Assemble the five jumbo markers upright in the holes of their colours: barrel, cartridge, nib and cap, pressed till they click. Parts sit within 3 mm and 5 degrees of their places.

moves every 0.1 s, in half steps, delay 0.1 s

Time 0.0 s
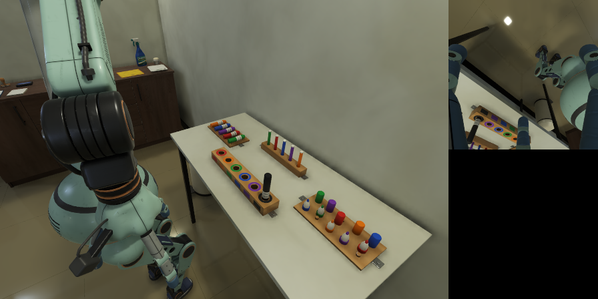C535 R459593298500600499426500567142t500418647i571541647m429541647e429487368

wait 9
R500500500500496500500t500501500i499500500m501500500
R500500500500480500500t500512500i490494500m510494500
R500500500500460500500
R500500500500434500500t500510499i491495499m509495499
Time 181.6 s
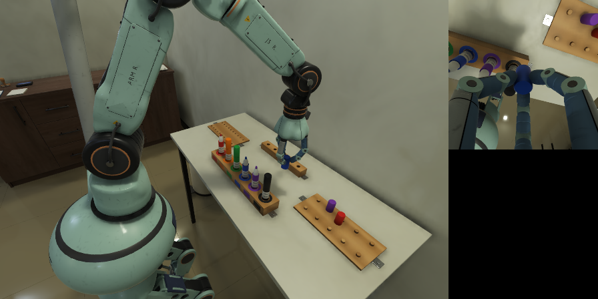C535 R539604382501600500530500405018t500483646i515508646m486508646e469491366

R412500567500506502500i485492492m514491492
R414502564500506502500
R420502562500506502500
R438510549500504502500
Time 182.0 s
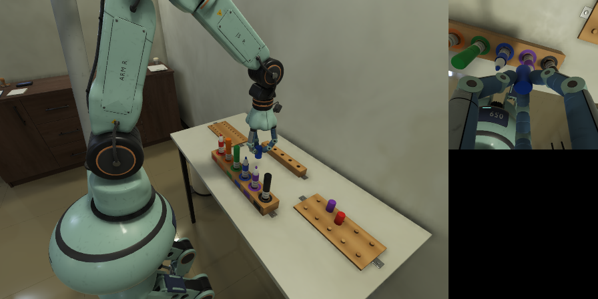C535 R520605396500600499526499403018t500483646i515509646m485508646e459487368

R460516532
R482512515502502502500
hold
hold
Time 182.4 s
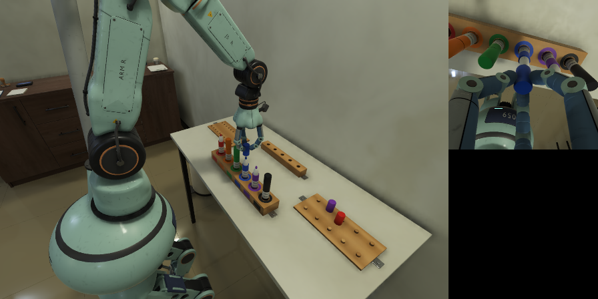C535 R515607400500600500525500403018t500483646i515509646m485508646e458486368

hold
R502508498
R502516498
R502522498
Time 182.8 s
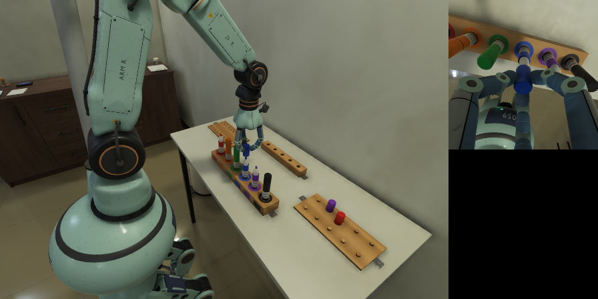C535 R515609400500600500525500403018t500483646i515509646m485508646e459487369

R500524498
R500528498
R500532498
R500532500
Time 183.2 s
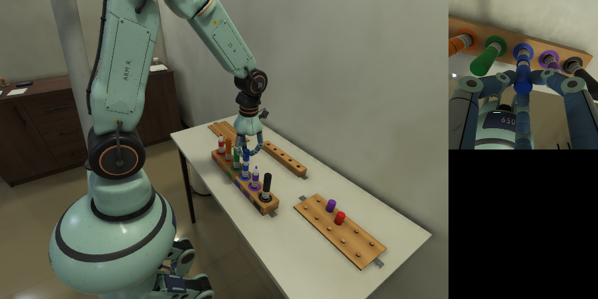C535 R515615399499600500525500403018t500483646i515509646m485508646e463489371

R500524500
R500514500500500498500
hold
hold
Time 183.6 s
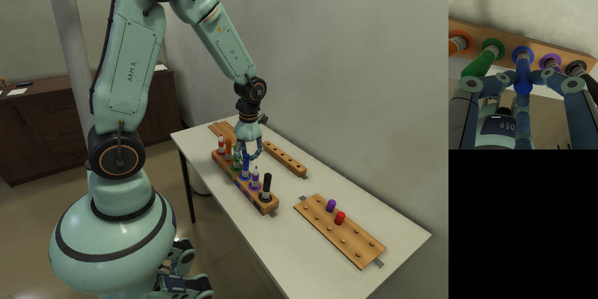C535 R515618399500600500525500403018t500483646i515509646m485508646e465490372

Rt500508496i489493494m511494494
R500500500t500503499i496498499m504498499
Rt500499500i501501500m499500500
R500500500t500497500i503502500m497501500
Rt500495500i504502500m496502500
R500498500t500491500i507504500m492505500
R500486500t500493500
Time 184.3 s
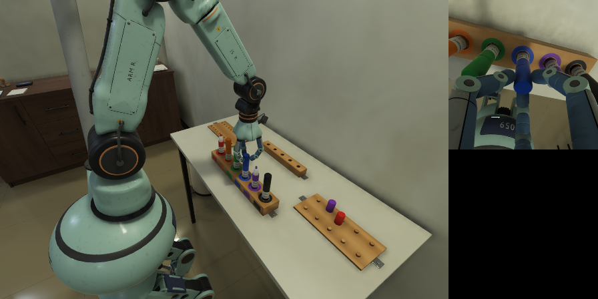C535 R515618399500600500525500403026t500478646i518511646m482510646e464489372

R502474500t500499500i501500500m501500500
R506464497t500506499i493496498m508496498
R513460494t500503501i497498501m503499501
R536472483t500500501i499500500m501500500
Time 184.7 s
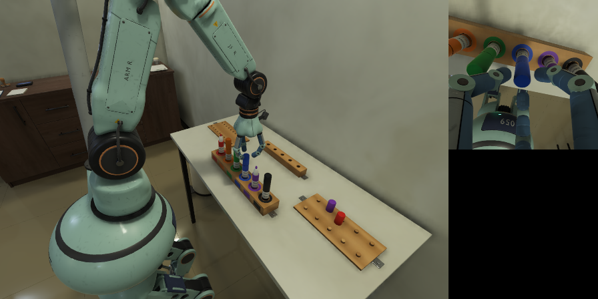C535 R516612399500600500525500403028t500477646i519511645m482510646e460488369

R562488469t500505499i494497498m507496498
R583500458t500501500i501501500m499500500
R592502453i502501501m498501501
R596500450
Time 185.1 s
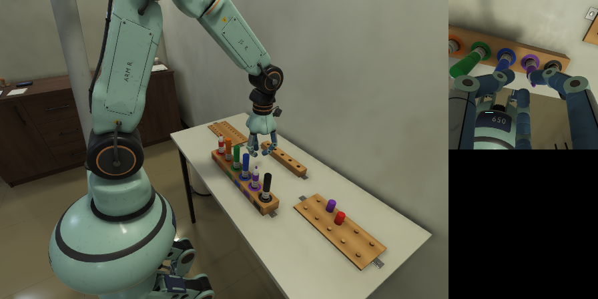C535 R530609392500600500525500403023t500479646i517510645m484509645e469491369

R596502452
R596510452
R592522453
R587538456
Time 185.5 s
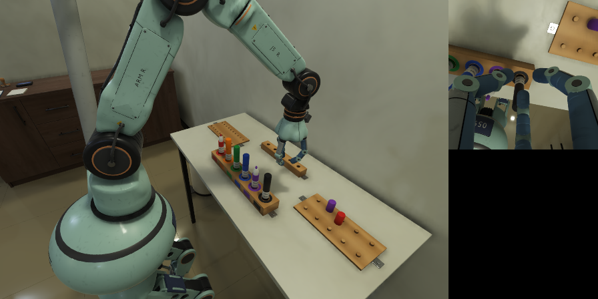C535 R551611381500600500525500403028t500478646i519511646m481511647e483499367

R583552458
R581560461
R579564461
R577566461
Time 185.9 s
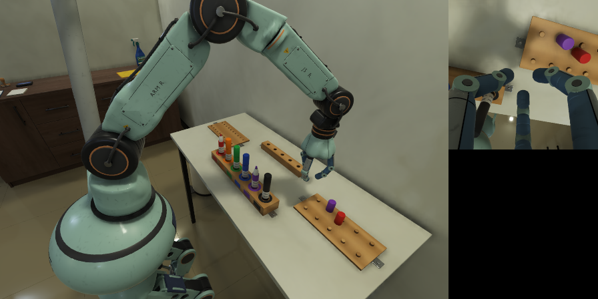C535 R569622372499600500525500403028t500478646i519511646m481511647e499512365

R572564464
R555550472
R536534483
R515516494
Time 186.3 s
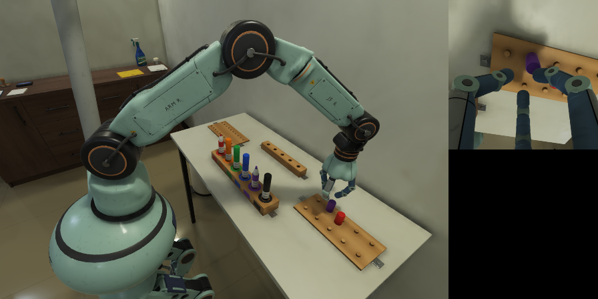C535 R582634365499600500525500403028t500478646i519511646m481511647e509526362

R504506499
hold
hold
R502506500
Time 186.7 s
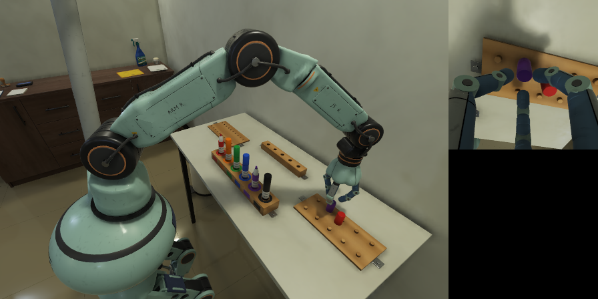C535 R584635364500600500525500403028t500478646i519511646m481511647e509526362

R502516500
R502524500
R502526502
R502524502
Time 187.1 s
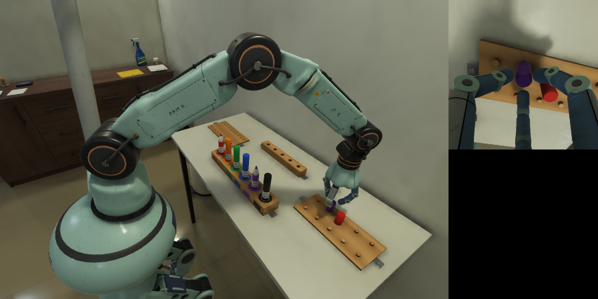C535 R584640365500600500525500403028t500478646i519511646m481511647e511529362

R500518500
hold
hold
R500500500
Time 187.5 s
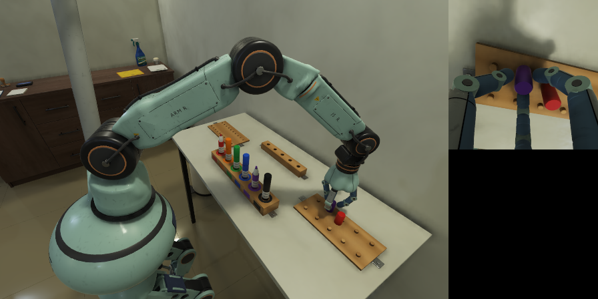C535 R584642365500600500525500403028t500478646i519511646m481511647e512530362

Rt500504500i496498500m505497500
hold
Rt500505500i496498500m505497500
Rt500502500i498499500m501500499
Rt500504498i494496497m507496496
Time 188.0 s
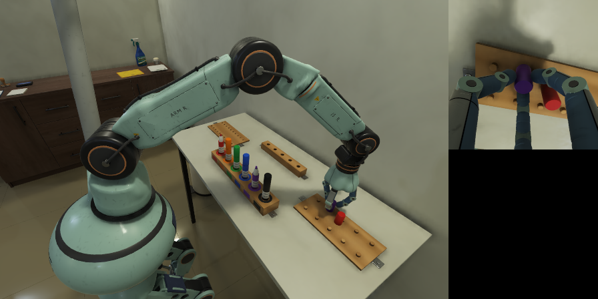C535 R584642365500600500525500403022t500481647i517510647m484509647e512530362

Rt500509496i488493494m513492493
Rt500512493i483490490m517490490
Rt500512494i484491491m515491491
R500494500
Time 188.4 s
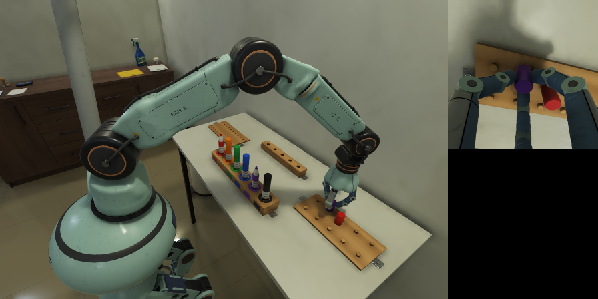C535 R584642365500600500525500403018t500482646i516509646m486508646e512530362

R500482500m514491492
R494460501
R483436506
R465424513
